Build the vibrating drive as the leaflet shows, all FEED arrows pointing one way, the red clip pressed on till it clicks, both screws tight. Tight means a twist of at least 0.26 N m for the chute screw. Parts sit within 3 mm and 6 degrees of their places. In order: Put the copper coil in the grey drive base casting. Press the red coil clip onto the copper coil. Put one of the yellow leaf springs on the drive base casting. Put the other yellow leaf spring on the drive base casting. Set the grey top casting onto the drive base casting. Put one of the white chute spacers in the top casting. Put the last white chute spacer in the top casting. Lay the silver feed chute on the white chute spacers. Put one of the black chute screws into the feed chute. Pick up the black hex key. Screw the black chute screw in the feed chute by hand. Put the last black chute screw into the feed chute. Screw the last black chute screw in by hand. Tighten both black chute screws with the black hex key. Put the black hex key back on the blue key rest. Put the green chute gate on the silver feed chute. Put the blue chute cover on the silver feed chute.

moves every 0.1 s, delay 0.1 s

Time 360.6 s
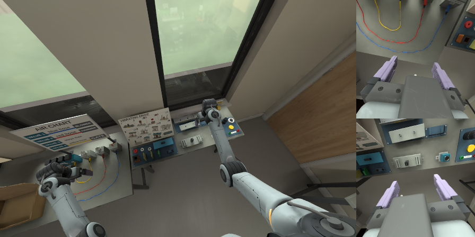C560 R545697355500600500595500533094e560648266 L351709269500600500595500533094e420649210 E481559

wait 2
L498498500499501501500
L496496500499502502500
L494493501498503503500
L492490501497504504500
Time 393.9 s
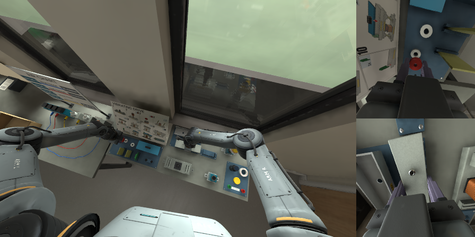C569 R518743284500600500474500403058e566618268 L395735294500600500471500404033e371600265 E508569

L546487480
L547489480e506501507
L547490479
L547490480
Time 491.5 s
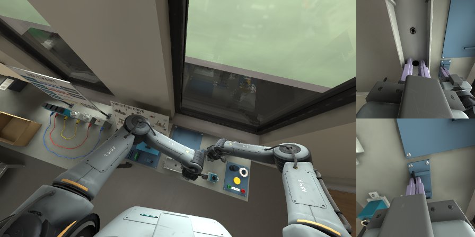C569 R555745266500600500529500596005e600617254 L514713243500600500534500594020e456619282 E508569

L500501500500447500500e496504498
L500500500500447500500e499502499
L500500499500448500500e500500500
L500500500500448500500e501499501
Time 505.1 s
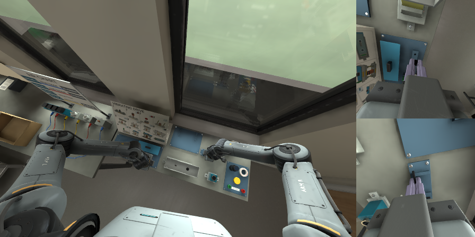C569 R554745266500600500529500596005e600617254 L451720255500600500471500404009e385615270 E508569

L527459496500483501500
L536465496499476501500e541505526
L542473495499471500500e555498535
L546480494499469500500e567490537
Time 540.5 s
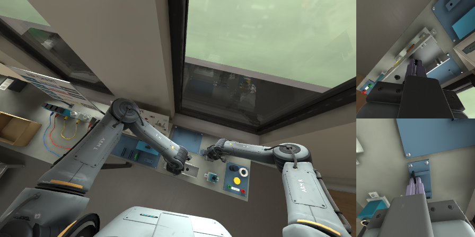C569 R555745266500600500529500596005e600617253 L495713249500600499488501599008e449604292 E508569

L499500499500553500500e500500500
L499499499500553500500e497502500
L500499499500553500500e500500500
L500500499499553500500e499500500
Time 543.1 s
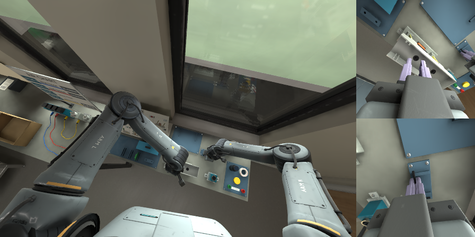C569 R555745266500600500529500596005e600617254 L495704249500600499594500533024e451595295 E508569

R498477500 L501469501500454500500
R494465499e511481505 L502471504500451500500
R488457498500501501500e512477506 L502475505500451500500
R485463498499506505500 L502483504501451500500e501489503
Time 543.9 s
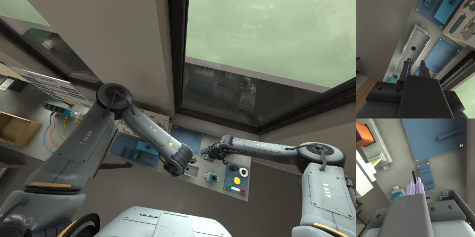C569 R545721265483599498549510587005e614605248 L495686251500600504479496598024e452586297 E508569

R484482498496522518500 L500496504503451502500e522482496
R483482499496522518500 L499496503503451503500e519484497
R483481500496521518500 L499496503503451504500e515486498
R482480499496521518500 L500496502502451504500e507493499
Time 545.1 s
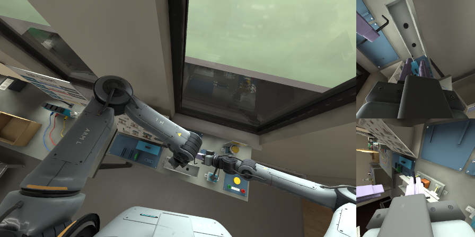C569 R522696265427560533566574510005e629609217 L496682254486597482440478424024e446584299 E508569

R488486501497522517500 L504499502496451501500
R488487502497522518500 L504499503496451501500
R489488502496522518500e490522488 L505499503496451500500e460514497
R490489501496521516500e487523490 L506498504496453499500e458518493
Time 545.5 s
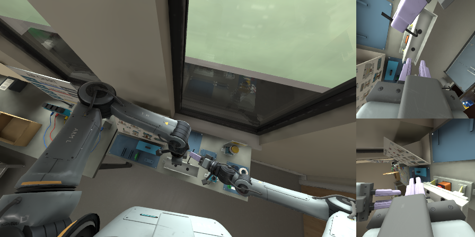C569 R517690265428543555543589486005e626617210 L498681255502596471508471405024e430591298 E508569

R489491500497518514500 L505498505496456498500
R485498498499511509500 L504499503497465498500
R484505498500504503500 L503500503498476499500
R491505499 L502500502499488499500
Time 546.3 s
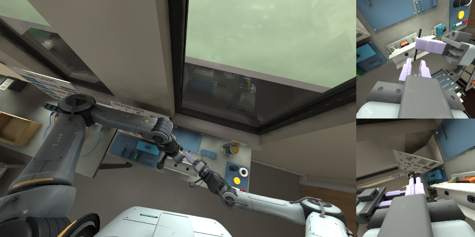C569 R510689265435534568523594475005e619627207 L500681257524594475564465432024e415598294 E508569

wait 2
L502510497
L503519494501500500500
L504523493
L504521494
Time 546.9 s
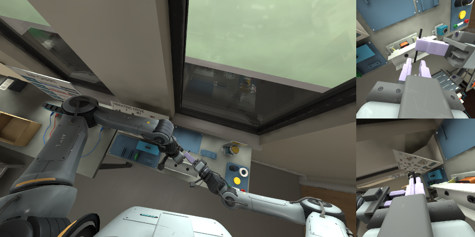C569 R510689265435534568523594475005e619627207 L501686255524594475564466431024e417602293 E508569

L503513497
hold
hold
hold
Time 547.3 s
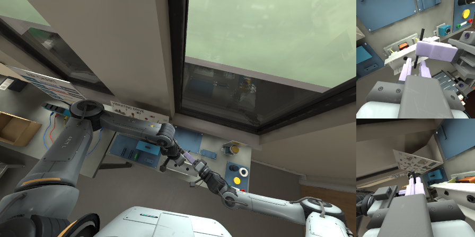C569 R510689265435534568523594475005e619627207 L502691254524594476564466431024e418605292 E508569

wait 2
L500500500500500501476
hold
L500500500500500500500
L500500500
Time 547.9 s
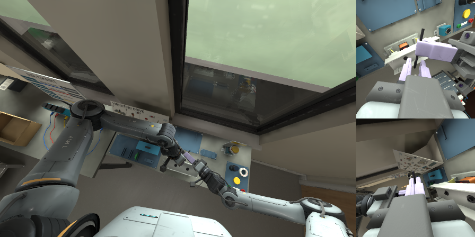C569 R510689265435534568523594475005e619627207 L502691254523594476564466431014e419604292 E508569

R500500500
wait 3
R500500500500500500525
hold
hold
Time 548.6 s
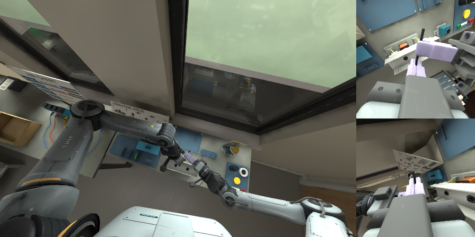C569 R510688265435534568523594476005e619627207 L502691254523594476564466431004e419605292 E508569

hold
hold
hold
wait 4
R504498496
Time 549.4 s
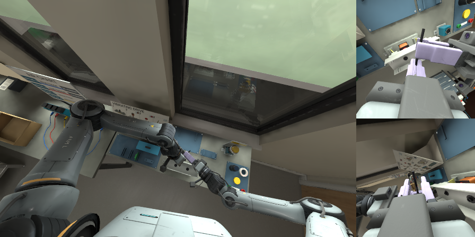C569 R510689265435534568523594475030e619627207 L502691254523594476564466431004e419605292 E508569

R510495490
R518491481
R526486473
R531484468 L499502499502501501500
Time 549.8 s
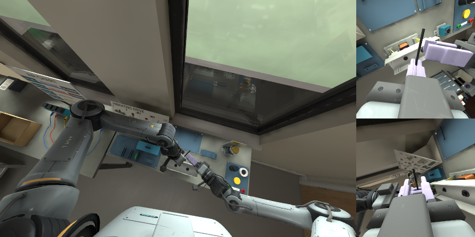C569 R516685259435534568524594475030e625620201 L502691254523594476564466431004e419605292 E508569

R533483466 L497505497504504503500
R533483466 L494508495507507506500e521497505
R533483466 L492511493511510508500
R533483466 L491513492513512509500
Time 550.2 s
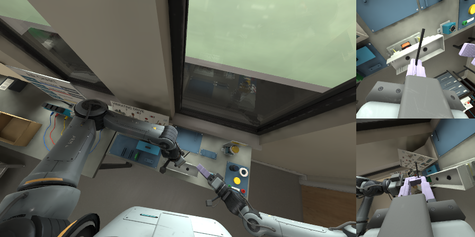C569 R530678244435534568524594475030e634604191 L500693253516597482561476424004e427604294 E508569

R532483466 L491514492513512510500
R528486471 L492513494511510509500
R521490478 L495510496507507505500
R512493487 L496507499504503503500
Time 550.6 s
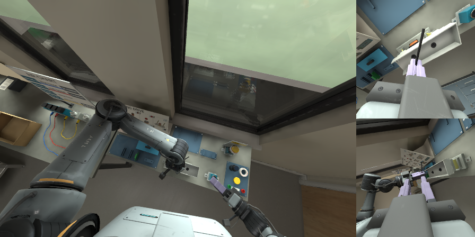C569 R543671230435534568524594475030e637588185 L497699250502600498548497413004e441606293 E508569

R505497495 L498503500502501501500
hold
hold
R499500500
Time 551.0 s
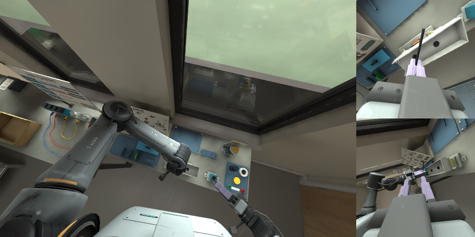C569 R546670227435534568524594475030e638587185 L496700249500600501547500412004e442606292 E508569

hold
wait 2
L501506500
L501511500500500501500
L501513499
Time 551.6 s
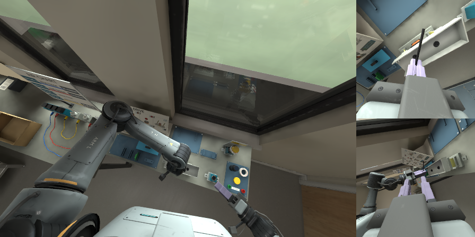C569 R545670227435534568523594476030e638587185 L496702250500600500547501412004e443608291 E508569

L501512500
L500509500
L500506500
L500505500
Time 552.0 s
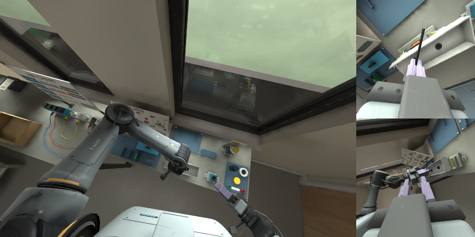C569 R545670227435534568523594475030e638587185 L497707249499600500547501412004e443610290 E508569

L500504500
hold
hold
L499504500500504500500
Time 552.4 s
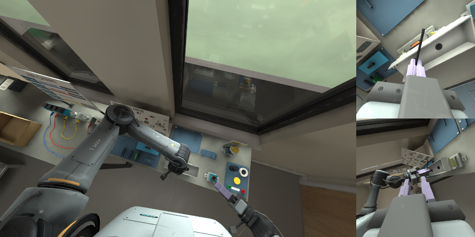C569 R545670227435534568523594476030e638587185 L497707249499600500547501412004e443610290 E508569

L499504500500509500500e503497501
L499504499500515500500e505495502
L499504498500520500500e506495502
L500504498500522500500
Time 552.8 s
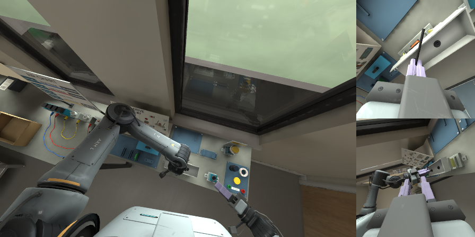C569 R545670228435534568523594476030e638587185 L497707249499600500527500404004e445608291 E508569

L500503497500521500500
L500503498500517500500
L500501498499512500500
L500500499499506500500
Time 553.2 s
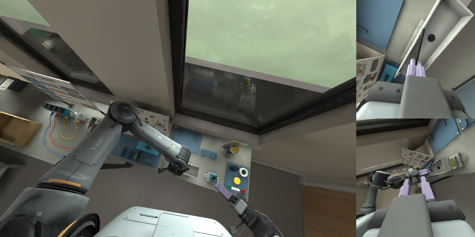C569 R545670227435534568523594476030e638587185 L497708249499600500502500400004e447606292 E508569

hold
hold
L500501498500507500500
L500501498500514500500
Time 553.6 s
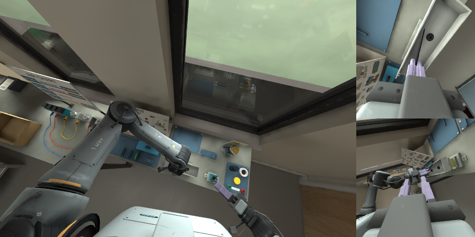C569 R545670227435534568523594476030e638587185 L497708249499600501496501400004e447606292 E508569

L500502498499516500500
L500502498499515500500
L500502498500510500500e505496501
hold
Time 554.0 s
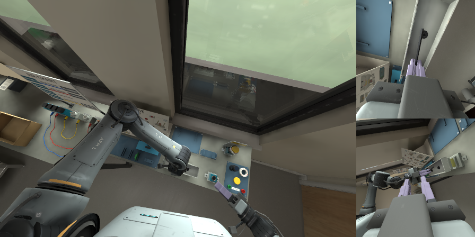C569 R545670227435534568523594476030e638587185 L497708248499600500478500402005e448604292 E508569

hold
L500502499500496500500
L500501499500490500500
L500501500500487500500
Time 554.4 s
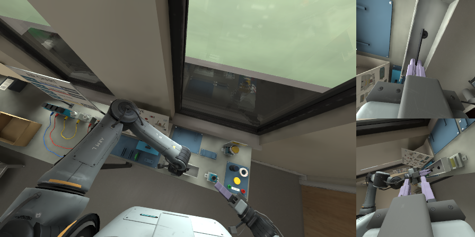C569 R545670227435534568523594476030e638587185 L497708248499600501485500401005e448605292 E508569

L500500500500487500500
L500497500500490500500
L500494500499494500500
L500495499499497500500
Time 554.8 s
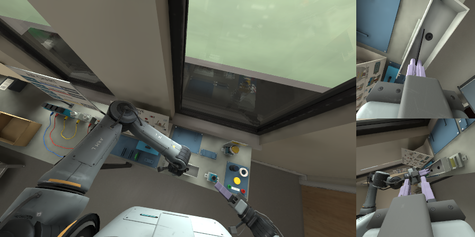C569 R545670227435534568523594476030e638587185 L497707248499600500499500400004e447606292 E508569

L500498500
hold
hold
L500492500
L501485500
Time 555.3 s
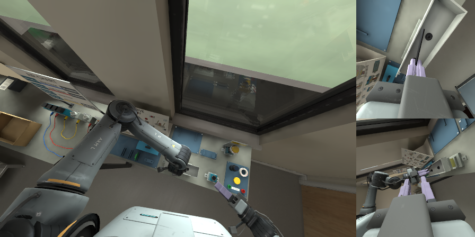C569 R545670227435534568523594476030e638587185 L497706248499600500500500400004e446605292 E508569

L506484499500496500500
L512488497500491500500
L520493495501484500500e520501495
L527498493500479500500e530498493
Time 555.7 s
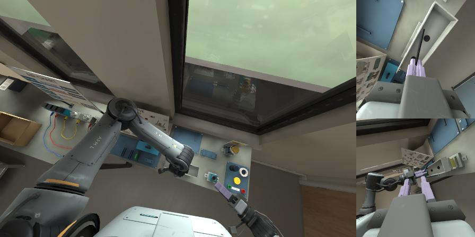C569 R545670227435534568523594476030e638587185 L501700247500600500510500401004e451604292 E508569

L531499492500477500500e533496492
L529500493500479500500e527500491
L521502494500484500500
L512504497500490500500
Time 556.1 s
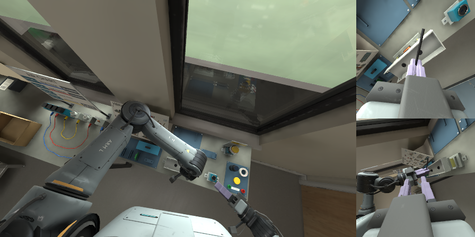C569 R545670227435534568524594476030e638587185 L513700244499600500541500409004e463604288 E508569

L505503499
L501501500500499500500
L500500500
hold
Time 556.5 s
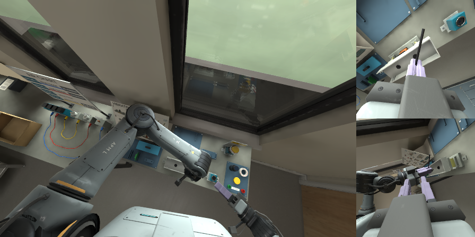C569 R545670227435534568523594476030e638587185 L515701244499600500547500412004e464605287 E508569

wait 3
L501505500500500499500
L502511501
L501513501
L501511500
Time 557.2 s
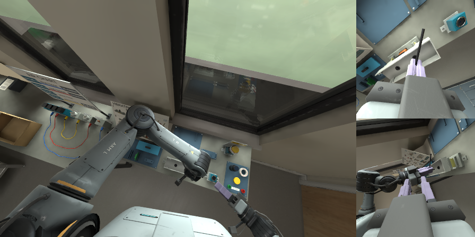C569 R545670227435534568523594475030e638587185 L516704244500600500547500412004e463607286 E508569

L500509499
L500506500
L500505500
L500504500
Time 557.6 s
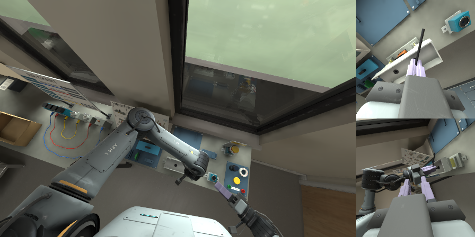C569 R545670227435534568523594475030e638587185 L516708244500600500547500412004e463609286 E508569

L500503500
hold
hold
L500503499501505500500
L500503499501510500500
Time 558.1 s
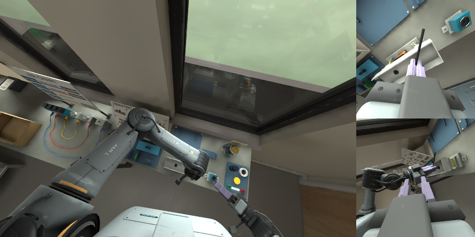C569 R545670227435534568523594476030e638587185 L516708244500600500546500411004e464609285 E508569

L500503499500515500500
L500503498500519499500e505493502
L500503498500521499500
L500503498500521500500e502500499
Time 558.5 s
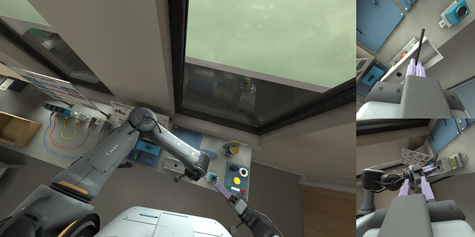C569 R545670227435534568523594476030e638587185 L516708243500600501523501403004e466605286 E508569

L500503498500517500500e496507498
L500501499500512500500
L500500499500506500500
hold
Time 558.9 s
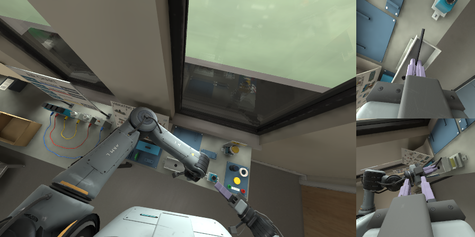C569 R545670227435534568523594476030e638587185 L516708243500600501501501400004e466607285 E508569

hold
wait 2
L501501499
hold
hold
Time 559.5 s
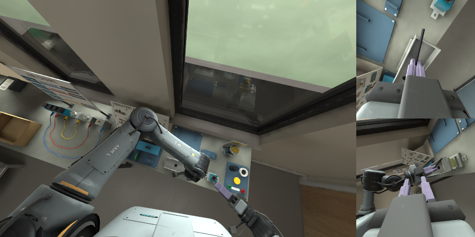C569 R545670227435534568523594476030e638587185 L516708243500600501500501400004e466607285 E508569

L501501498499507500500
L501501498499514500500
L500502498500516499500e498502500
L500502498500516499500e494509498
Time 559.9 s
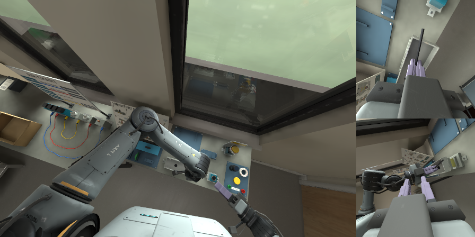C569 R545670227435534568523594476030e638587185 L516708242500600501485501401005e466607285 E508569

L500502498500511500500
hold
hold
L500502499500504500500
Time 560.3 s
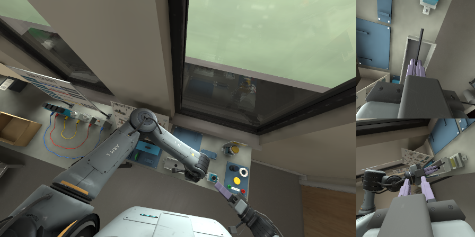C569 R545670227435534568523594476030e638587185 L516708242500600501477501403005e465608285 E508569

L500502498500507500500
L500502498500509500500
L500502498500508500500
L500502499500506500500
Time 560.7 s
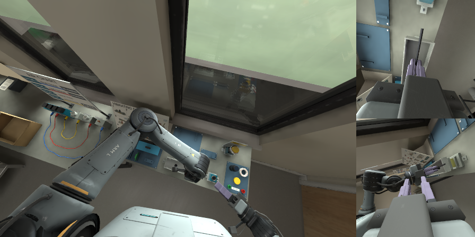C569 R545670227435534568523594476030e638587185 L516708242500600501469501405005e466607285 E508569

hold
hold
L501501499500496500500
L501501500500490500500
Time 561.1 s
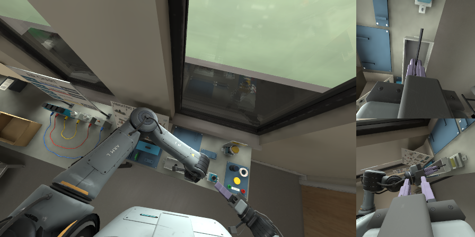C569 R545670227435534568523594476030e638587185 L516708242500600501470501405005e466608285 E508569

L501500500500487500500
L501499500500487499500
L501497500500490499500
L501494499499494500500
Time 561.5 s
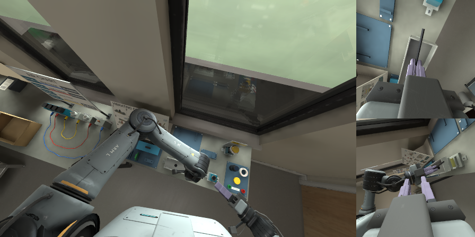C569 R545670227435534568523594476030e638587185 L516708242500600501487501401004e464609285 E508569

L501495499499497500500
hold
hold
hold
